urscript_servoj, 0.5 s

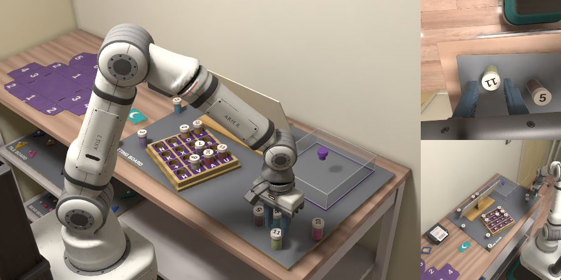R joints 50 17 117 0 46 -50, 347 -336 84, 0 0 -100, -1 100 0, 36. Torso joints 434. Base. Camera -397 -885 996, 57 58 -58, 68 -73 -5
servoj([0.8642, 0.2905, 2.0478, 0.0013, 0.8084, -0.8794])
rq_move(173)
set_torso([0.434])
set_base([0.000, 0.000, 0.0000])

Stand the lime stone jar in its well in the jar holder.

servoj([0.8627, 0.3141, 2.0644, -0.0011, 0.7669, -0.8755])
